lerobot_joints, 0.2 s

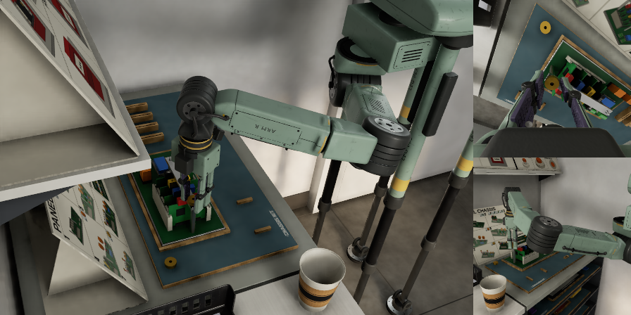R joints -67 103 78 94 76 101 117, 717 159 131, 0 0 -100, 53 -85 0, 31. Torso joints 557. Base. Camera 1024 914 932, -36 -68 -64, -91 41 8
{"j1.pos": -66.8, "j2.pos": 102.8, "j3.pos": 78.1, "j4.pos": 94.4, "j5.pos": 76.0, "j6.pos": 100.6, "j7.pos": 117.4, "grip.pos": 26, "t1.pos": 557.0, "forward.pos": 0.0, "left.pos": 0.0, "turn_left.pos": 0.0}

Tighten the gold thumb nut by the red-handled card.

{"j1.pos": -66.8, "j2.pos": 102.9, "j3.pos": 78.0, "j4.pos": 94.3, "j5.pos": 75.9, "j6.pos": 100.7, "j7.pos": 117.5, "grip.pos": 32, "t1.pos": 557.0, "forward.pos": -0.1, "left.pos": 0.0, "turn_left.pos": 0.0}
